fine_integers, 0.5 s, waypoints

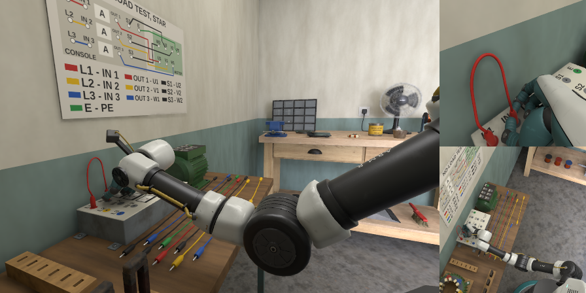R 773 -269 74, 59 38 -71, 57 -82 4, 1, tips 19 34 106, 19 55 109, 6 45 63, -10 43 56, -22 42 51. Base. Camera 258 130 306, 39 -91 -17, -92 -39 -2
77265,-26926,7418,-26047,-8454,-10854,78,1892,3429,10595,1878,5542,10896,630,4472,6297,-1015,4330,5556,-2191,4172,5093,0,0,0

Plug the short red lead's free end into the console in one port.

77081,-26799,9461,-26045,-8441,-10792,161,1781,3484,10605,1875,5387,10812,630,4372,7397,-1015,4030,6656,-2091,3872,5993,6,0,5
